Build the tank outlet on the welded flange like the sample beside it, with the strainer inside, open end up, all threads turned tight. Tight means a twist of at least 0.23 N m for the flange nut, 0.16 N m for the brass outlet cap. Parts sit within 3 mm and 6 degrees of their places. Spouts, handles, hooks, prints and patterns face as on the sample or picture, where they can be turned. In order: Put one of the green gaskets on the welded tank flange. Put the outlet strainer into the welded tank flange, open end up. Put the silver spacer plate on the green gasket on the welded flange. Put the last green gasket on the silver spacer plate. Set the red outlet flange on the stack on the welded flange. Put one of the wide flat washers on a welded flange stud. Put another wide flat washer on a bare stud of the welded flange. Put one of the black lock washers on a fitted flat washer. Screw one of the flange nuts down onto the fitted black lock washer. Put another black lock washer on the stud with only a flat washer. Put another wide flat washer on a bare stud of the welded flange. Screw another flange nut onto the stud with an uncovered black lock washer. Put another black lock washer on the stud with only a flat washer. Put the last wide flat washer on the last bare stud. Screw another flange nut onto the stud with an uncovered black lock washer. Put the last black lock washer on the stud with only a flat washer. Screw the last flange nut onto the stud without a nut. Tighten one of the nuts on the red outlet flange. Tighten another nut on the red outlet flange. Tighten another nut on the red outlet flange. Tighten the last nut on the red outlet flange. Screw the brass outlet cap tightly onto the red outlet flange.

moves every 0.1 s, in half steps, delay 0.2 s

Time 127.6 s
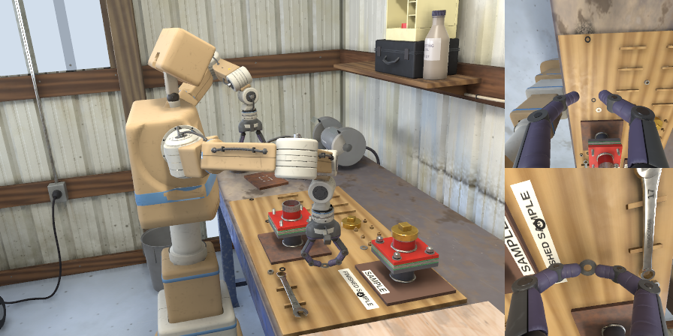C518 R538663528501600500400501510017t500482630i500515630e521570482 L493624668500600500598500521027t500522646i500479647e457539705

R445450595500530502500e518448584
R445452593500530502500e513452585
R446452589500530502500e506462584
R447452591502530502500e498458585
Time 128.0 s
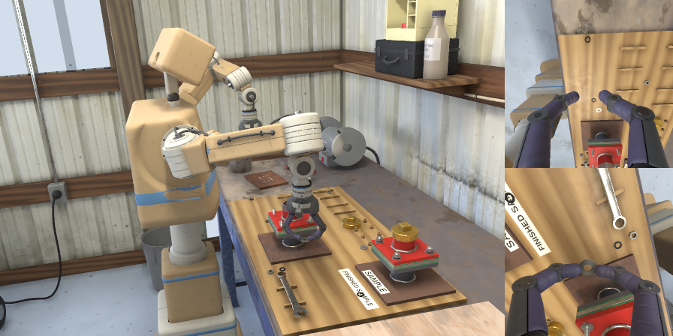C518 R527653548501600500405501532017t500482630i500515630e525560500 L493625668500600500598500521027t500522646i500479647e457539705

R451458580502528502500e490456580
R457462567500524502500
R467472551500518500500
R479486533502512500500
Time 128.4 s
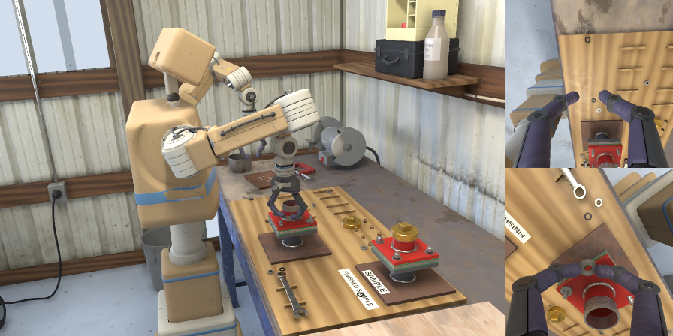C518 R517644565500600500413500550017t500482630i500515630e523551517 L493624668500600500598500521027t500522646i500479647e457539705

R488494516502506502500
R495496505
hold
hold
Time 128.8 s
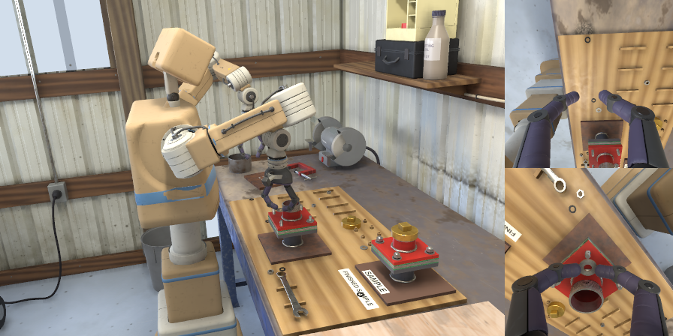C518 R514642570500600500416500555017t500482630i500515630e522550522 L493624668500600500598500521027t500522646i500479647e457539705

hold
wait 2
R499500494
hold
R499498494
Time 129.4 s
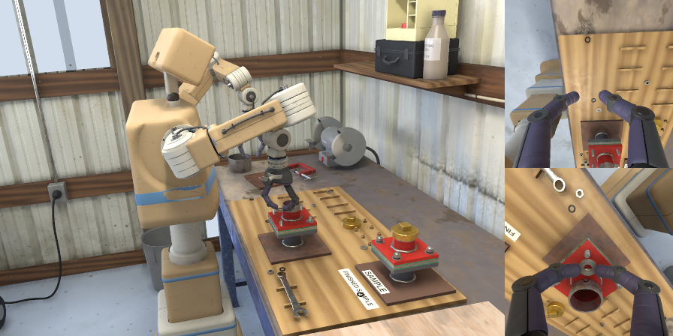C518 R514642570500600500416499555017t500482630i500515630e523550522 L493624668500600500598500521027t500522646i500479647e457539705

hold
hold
R498506498
R498516498
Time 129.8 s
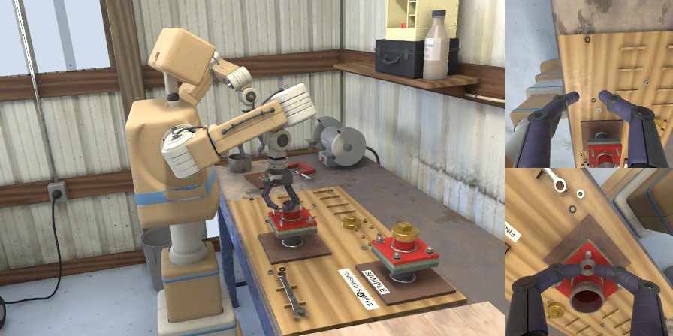C518 R514642570500600500416499555017t500482630i500515630e523550521 L493624668500600500598500521027t500522646i500479647e457539705

R498524498
R498526498
R498520498
R498514498
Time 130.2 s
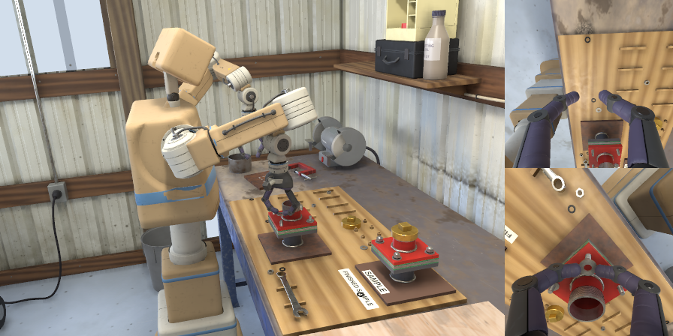C518 R514647570499600500416499555017t500482630i500515630e524554522 L493624668500600500598500521027t500522646i500479647e457539705

hold
hold
hold
R497500496
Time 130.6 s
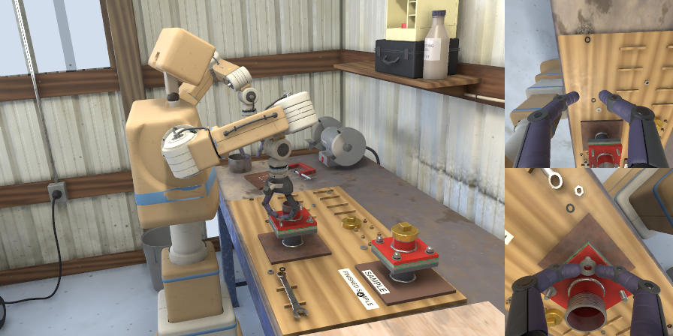C518 R514649570500600500416499555017t500482630i500515630e524556523 L493624668500600500598500521027t500522646i500479647e457539705

R499502496
R500504498
R498504498
R498508498
R497512496
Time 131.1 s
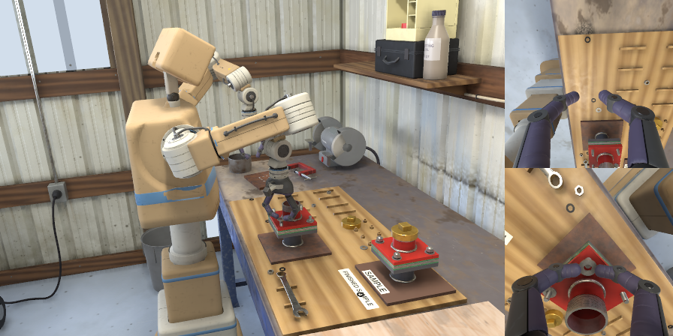C518 R514650570499600500416499555017t500482630i500515630e524556523 L493624668500600500598500521027t500522646i500479647e457539705

R497514496
R497514496
R498512498
R500508498500502498500
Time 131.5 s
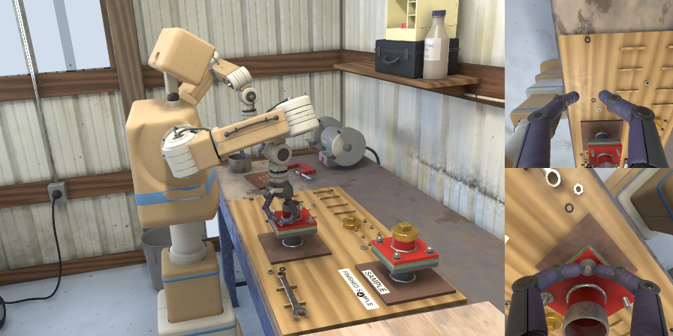C518 R514654570499600500416499555017t500482630i500515630e525559524 L493624668500600500598500521027t500522646i500479647e457539705

hold
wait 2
Rt500503499i500496498
Rt500499500i500499500
Rt500498500i500502500
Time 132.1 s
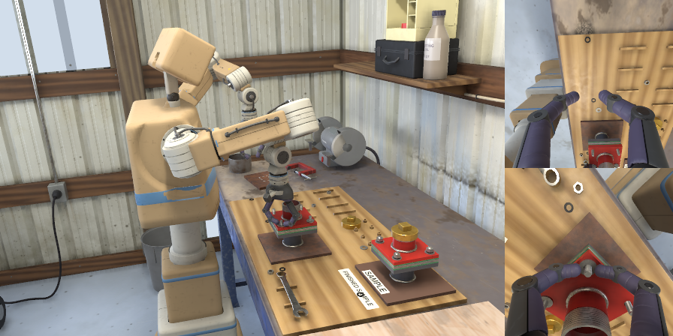C518 R514655570500600500417500556017t500482630i500515630e525560524 L493624668500600500598500521027t500522646i500479647e457539705

Rt500495500i500505500
Rt500495500i500508500
hold
hold
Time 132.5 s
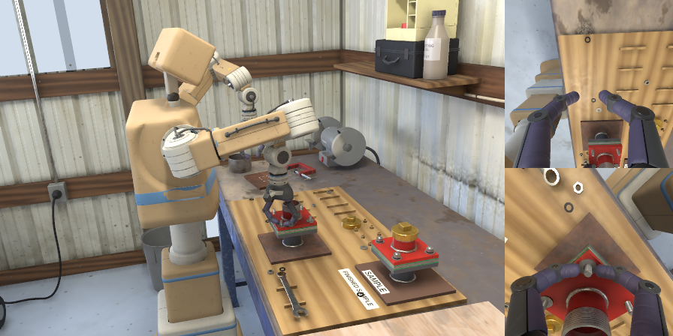C518 R514655570500600500417500556023t500478630i500518630e525560524 L493624668500600500598500521027t500522646i500479647e457539705

Ri500502500
hold
hold
R497488494500498500500
R496470486
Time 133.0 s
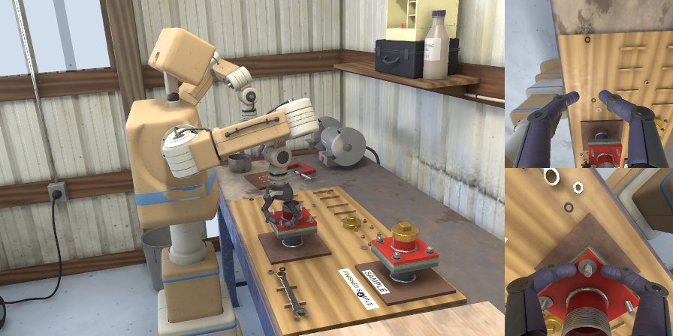C518 R514655570500600500417500556031t500476630i500523630e525560524 L493624668500600500598500521027t500522646i500479647e457539705

R496472462500492500500e499474464
R495496428500482500500e503488437
R493534412500476500500
R493572422500476502500
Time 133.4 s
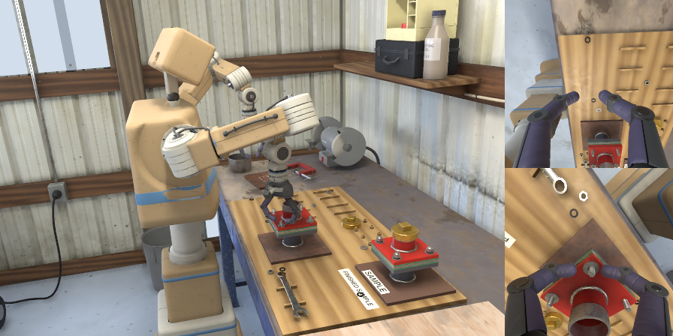C518 R514652562500600500413500549031t500476630i500523630e525556516 L493625668500600500598500521027t500522646i500479647e457539705

R495588438500476500500
R495580454500480500500
R496562470500486500500
R496544484
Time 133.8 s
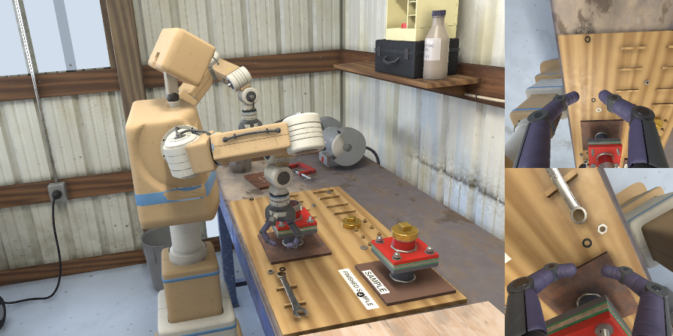C518 R513668549499600500406499534031t500476630i500523630e527569506 L493624668500600500598500521027t500522646i500479647e457539705

R497526492500498498500
hold
hold
hold
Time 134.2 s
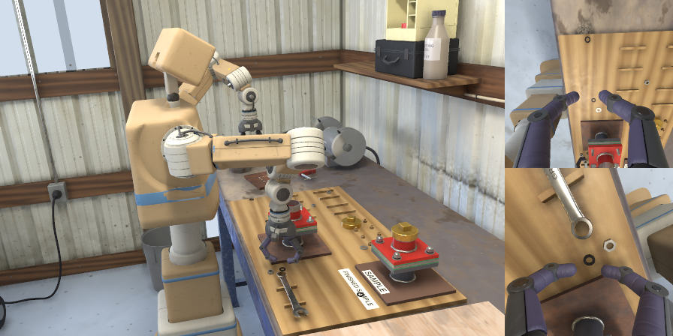C518 R513675547500600500405500531031t500476630i500523630e527574505 L493624668500600500598500521027t500522646i500479647e457539705

hold
hold
hold
R498498500
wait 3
R498512498
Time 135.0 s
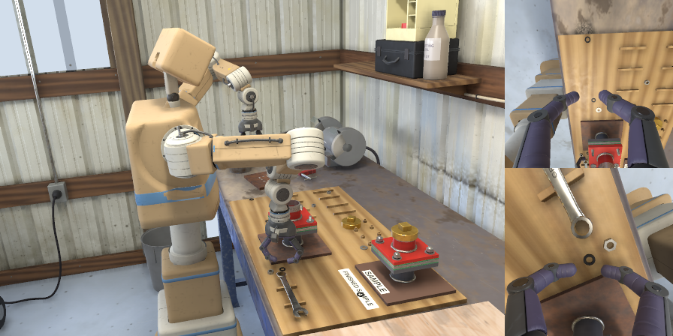C518 R513675547500600500405500531031t500476630i500523630e527574506 L493624668500600500598500521027t500522646i500479647e457539705

R498526498
R498528498
R498522498e499512510
R498512498e499504510
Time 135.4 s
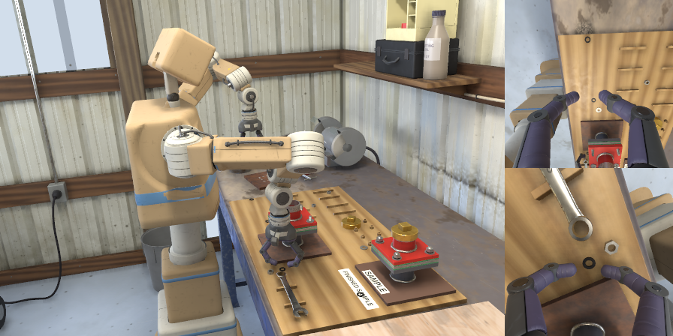C518 R513679547500600500405500531031t500476630i500523630e527578506 L493624668500600500598500521027t500522646i500479647e457539705

R498502500e499502506
Re500502498
hold
Rt500506500i500495500
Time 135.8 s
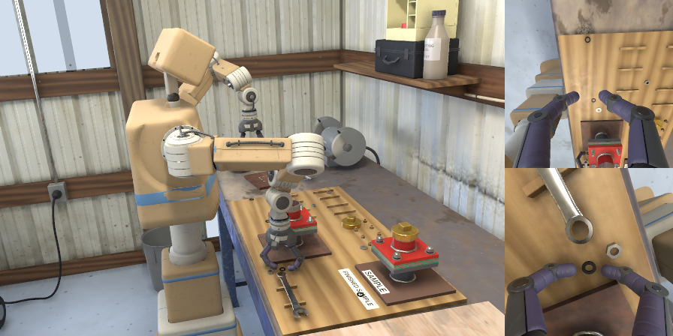C518 R512681547500600500405500531031t500476630i500523630e527578507 L493624668500600500598500521027t500522646i500479647e457539705

hold
hold
Rt500503500i500495500
Ri500495500
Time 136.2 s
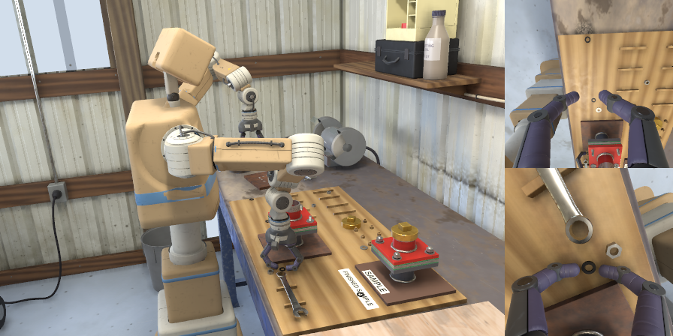C518 R512681547500600500405500531021t500481630i500519630e527578507 L493624668500600500598500521027t500522646i500479647e457539705

Rt500502500i500495500
Rt500503500i500495500
Rt500504500i500495500
Rt500499500i500499500
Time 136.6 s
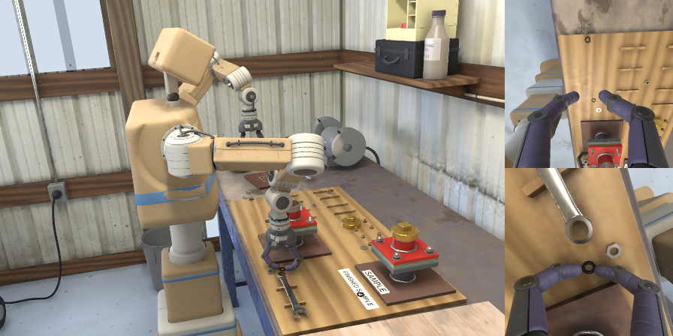C518 R512681547500600500405500531013t500484631i500514631e527578507 L493624668500600500598500521027t500522646i500479647e457539705

Rt500501498i500496498
R498500498t500503497i500493496
Rt500505497i500492495
hold
Rt500506497i500491496
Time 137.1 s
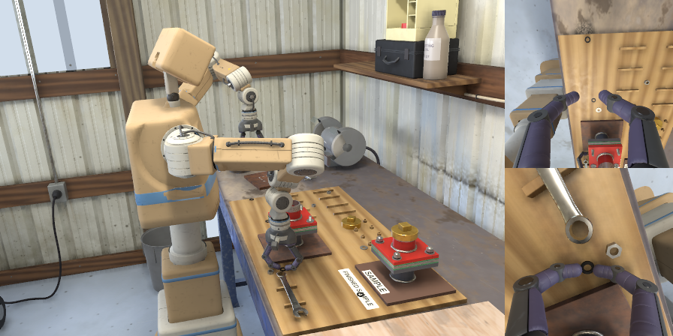C518 R512681547500600500405500531013t500483630i500513630e527578507 L493624668500600500598500521027t500522646i500479647e457539705

R498500498
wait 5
R498496498
R498494498
R498490498
R498484498
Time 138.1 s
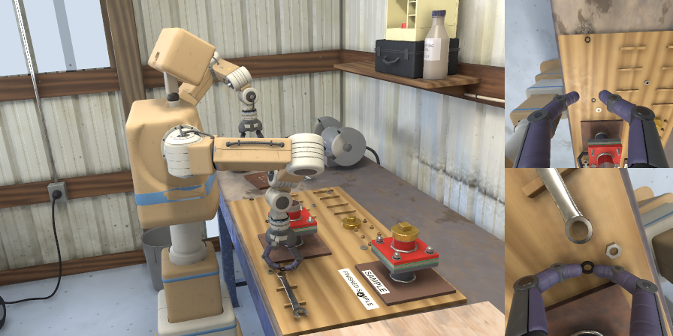C518 R512681547500600500405500531013t500483630i500513631e527578507 L493624668500600500598500521027t500522646i500479647e457539705

R498472502500502500500
R499458508500504500500
R501436522500510500500
R501418534498514500500
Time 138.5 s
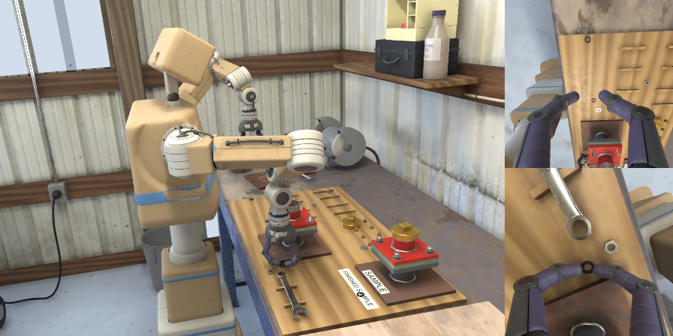C518 R512676548500600500405500533013t500483630i500513631e527574507 L493624668500600500598500521027t500522646i500479647e457539705

R500408542498516500500
R501402546500518500500e488428530
R500404544500518500500e484428529
R500410544500516500500e482436527
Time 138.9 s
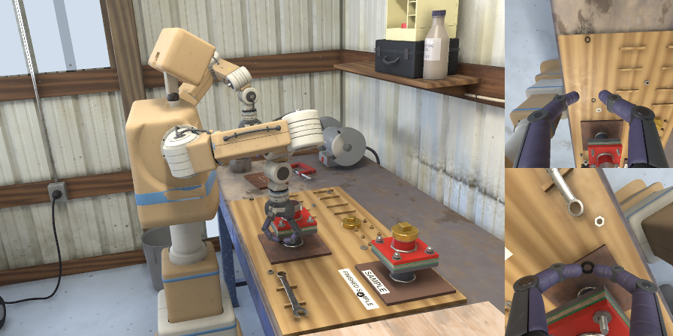C518 R513657557500600500410500543013t500483630i500513631e526560513 L493624668500600500598500521027t500522646i500479647e457539705

R500432544500514502500
R500456542500512502500
R501480534500508500500
R500496524500506500500
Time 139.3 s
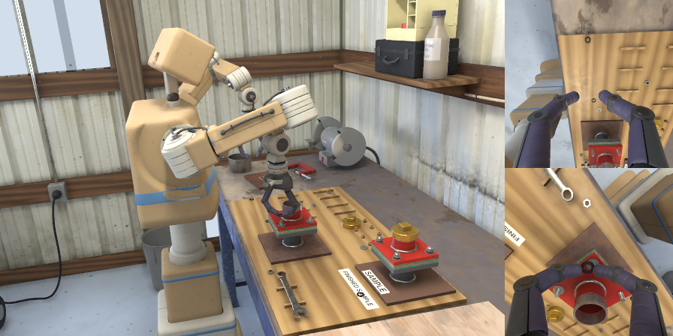C518 R514642567500600500415500553013t500483630i500513631e523550519 L493624668500600500598500521027t500522646i500479647e457539705

R498502512
hold
hold
hold
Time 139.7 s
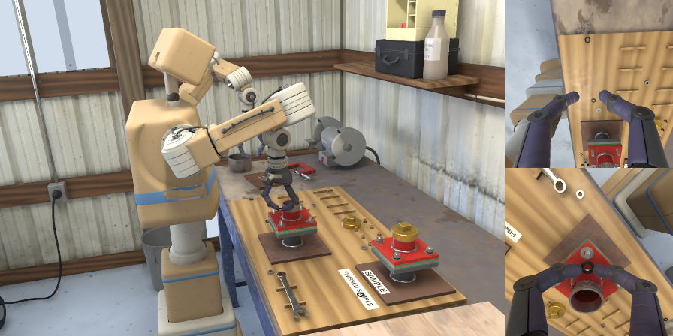C518 R514642570500600500417500555013t500483630i500513631e522550522 L493624668500600500598500521027t500522646i500479647e457539705

hold
R499498496
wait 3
R497508496
R497518496
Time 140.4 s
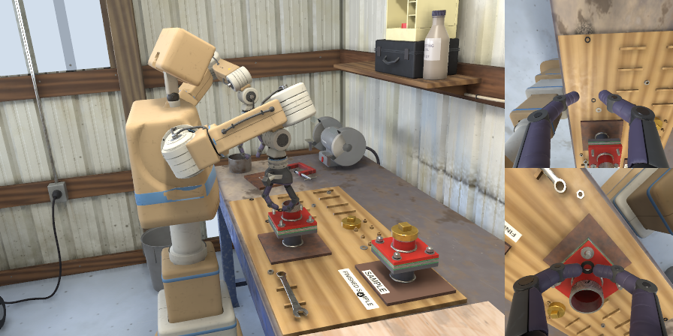C518 R514642570500600500417500555013t500483630i500513631e522550522 L493624668500600500598500521027t500522646i500479647e457539705

R497524496
R497524496
R498520498
R498514498t500505498i500491494
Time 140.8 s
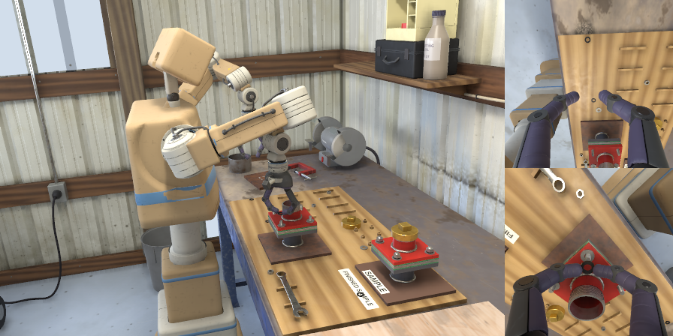C518 R514646570500600500417500555013t500483630i500513631e524554523 L493624668500600500598500521027t500522646i500479647e457539705

hold
hold
hold
R500500498
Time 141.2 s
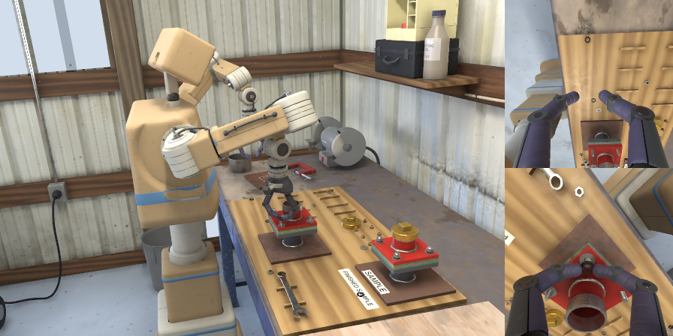C518 R514649570500600500417500555013t500483631i500512630e524555523 L493624668500600500598500521027t500522646i500479647e457539705

R500502498
R498504498t500507496i500493496
R497506496
R497508496
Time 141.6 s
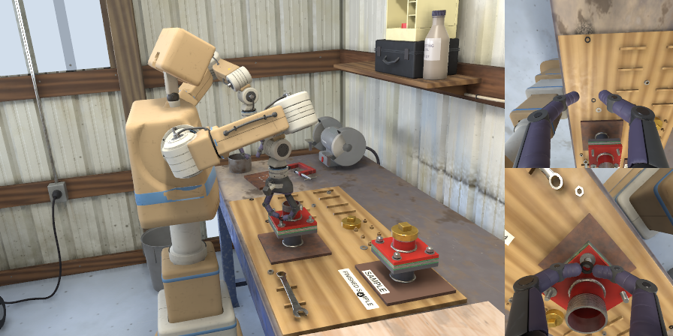C518 R514650570500600500417500555013t500482631i500512629e524556524 L493624668500600500598500521027t500522646i500479647e457539705

R498510498
R498512498
R497512496i500493497
R497510496
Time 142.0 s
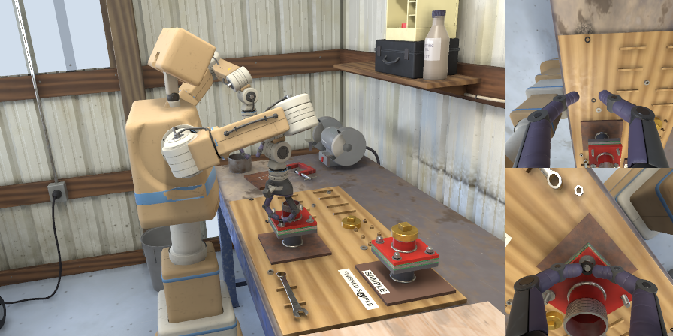C518 R514652570500600500417500555012t500483631i500512629e524558524 L493624668500600500598500521027t500522646i500479647e457539705

R499506496
R500502498
hold
hold
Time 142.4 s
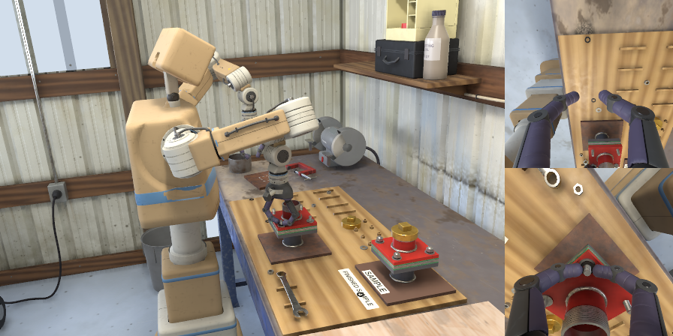C518 R514654570500600500417500555012t500484630i500513630e525559524 L493624668500600500598500521027t500522646i500479647e457539705

Rt500503498i500496498
Rt500501500i500499500
Rt500498500i500502500
Rt500495500i500505500
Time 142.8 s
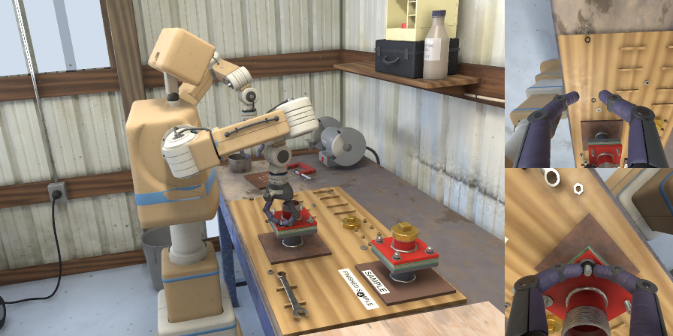C518 R514655570500600500417500555012t500484630i500513630e525559524 L493624668500600500598500521027t500522646i500479647e457539705

Rt500492500i500509500
Rt500495500
hold
hold
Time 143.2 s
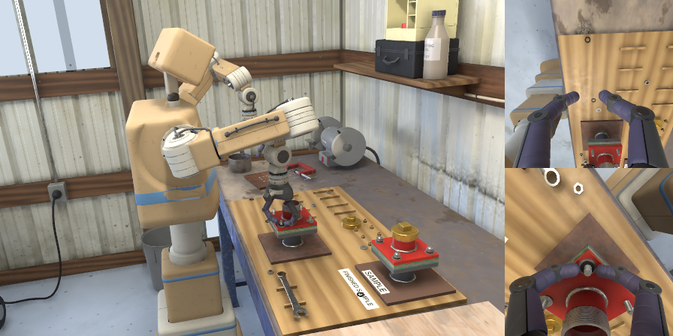C518 R514655570500600500417500555025t500477630i500519630e525559524 L493624668500600500598500521027t500522646i500479647e457539705

hold
hold
R497488494500498500500
R495468493500494500500
R488468475500472500500
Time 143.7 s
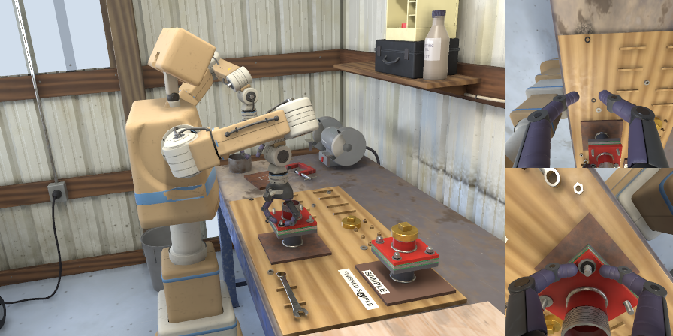C518 R514654570500600500416500555028t500477630i500522630e525559524 L493624668500600500598500521027t500522646i500479647e457539705

R478490447500440500500e500480460
R474522431500418500500e505500455
R473548429500410500500e509526462
R474564431500406500500
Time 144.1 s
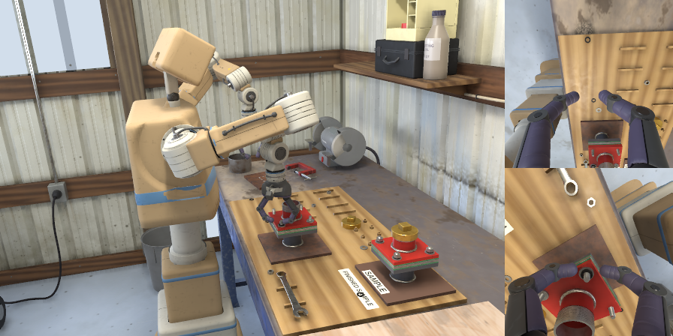C518 R510652561500600500402500519028t500477630i500522630e525555517 L493624668500600500598500521027t500522646i500479647e457539705

R474568433500406500500
R475564439500412500500
R479554451500426500500
R487544468500450500500
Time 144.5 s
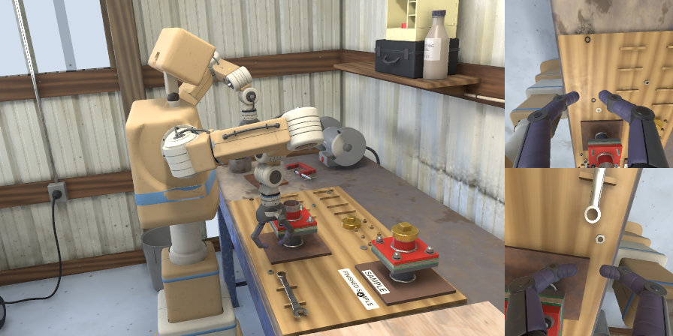C518 R505667547500600500412500453028t500477630i500522630e527566509 L493624668500600500598500521027t500522646i500479647e457539705

R491536481500474500500
R495522493
R498508498
hold
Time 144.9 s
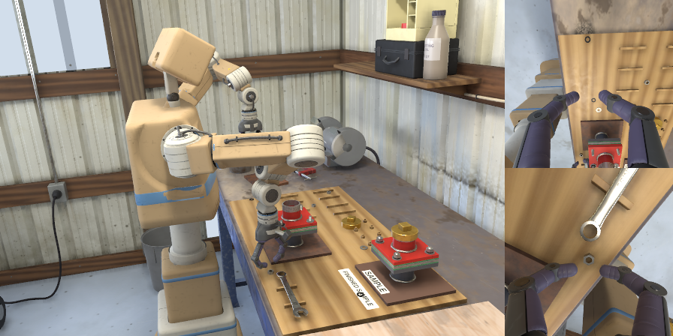C518 R503675543500600500425500434028t500477630i500522630e527574506 L493624668500600500598500521027t500522646i500479647e457539705

R498498498
hold
R498506498500504500500
R498520500500510498500
R500526500500510498500
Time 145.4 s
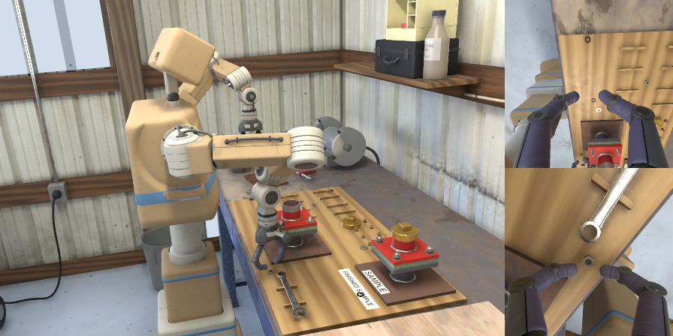C518 R503676543500600500424500435028t500477630i500522630e527575506 L493624668500600500598500521027t500522646i500479647e457539705

R498526500500506500500e499518508
R498518498
R498506498
hold
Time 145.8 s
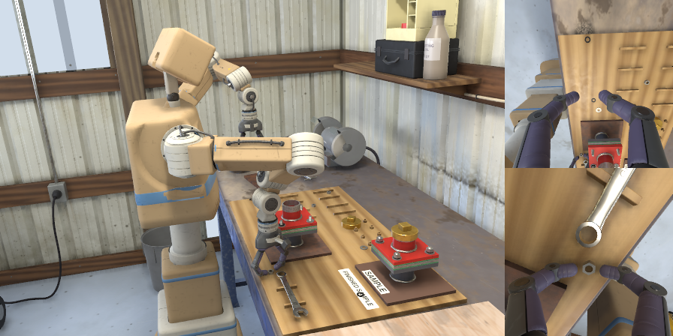C518 R503681543500600500421500438028t500477630i500522630e527578508 L493624668500600500598500521027t500522646i500479647e457539705

hold
Rt500506500i500495500
hold
hold
Rt500503500i500495500
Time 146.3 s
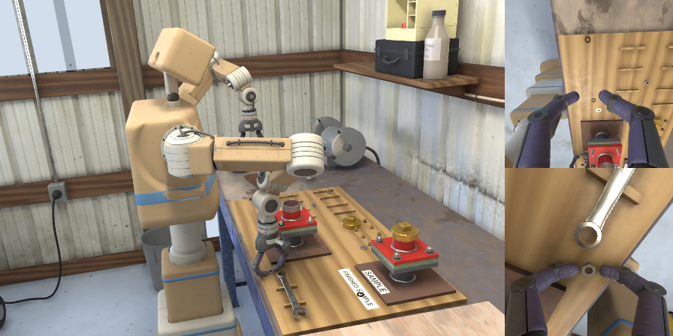C518 R503681543500600500421500438021t500481630i500519630e527579507 L493624668500600500598500521027t500522646i500479647e457539705

Rt500502500i500495500
Rt500502500i500495500
Rt500499499i500499499
R498500498t500501498i500497498
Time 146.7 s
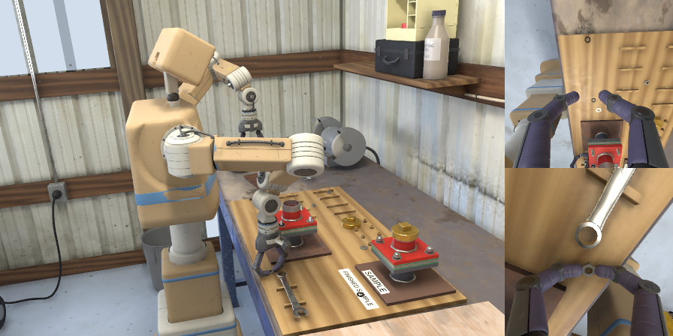C518 R503681543500600500421500438014t500484631i500514631e527579507 L493624668500600500598500521027t500522646i500479647e457539705

Rt500503497i500494496
Rt500505497i500493496
R498500498t500504498i500494497
Rt500505499i500493498
R500500498
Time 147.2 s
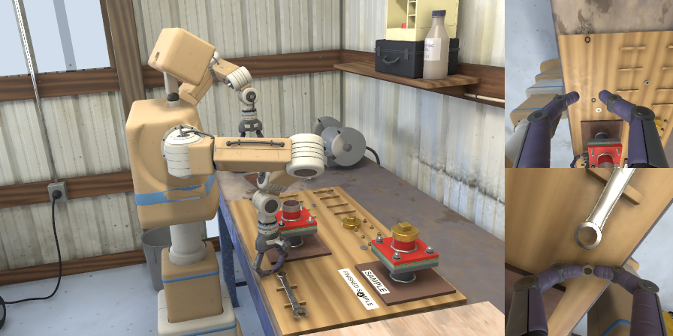C518 R503682543500600500421500438013t500484629i500513629e527579507 L493624668500600500598500521027t500522646i500479647e457539705

hold
Ri500493497
hold
hold
R498500498
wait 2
R498498498
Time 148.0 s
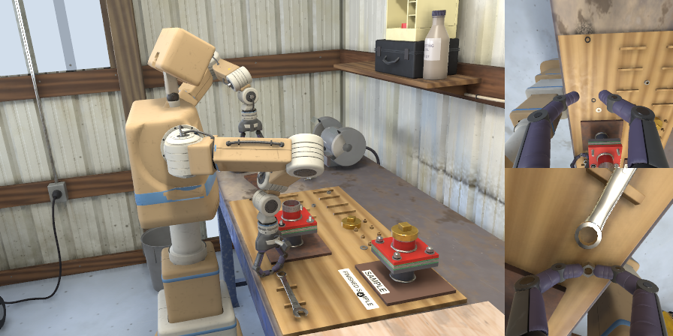C518 R503682543500600500421500438012t500485629i500513630e527579507 L493624668500600500598500521027t500522646i500479647e457539705

R498496498
R498492498
R500484500
R501470504500508500500
R501456510500518500500
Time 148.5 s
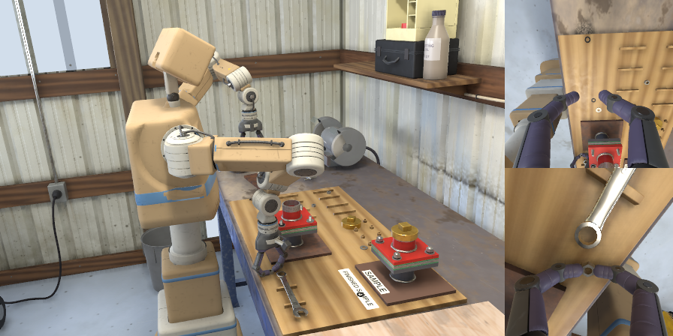C518 R503681543500600500421500438012t500484630i500513630e527578507 L493624668500600500598500521027t500522646i500479647e457539705

R508434527500542500500
R514416542500566500500
R520404554500580500500
R520402556500584500500e486422526
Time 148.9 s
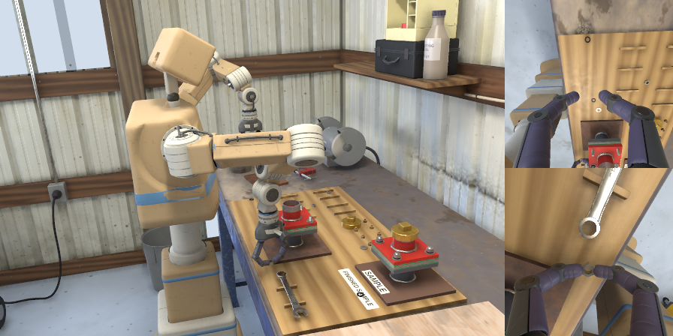C518 R505669547500600500409500458012t500484630i500513630e527567510 L493624668500600500598500521027t500522646i500479647e457539705

R520402556498584500500e482424529
R518410554500582500500e481438525
R518434554500570500500e486462528
R517462550500554502500e491484534
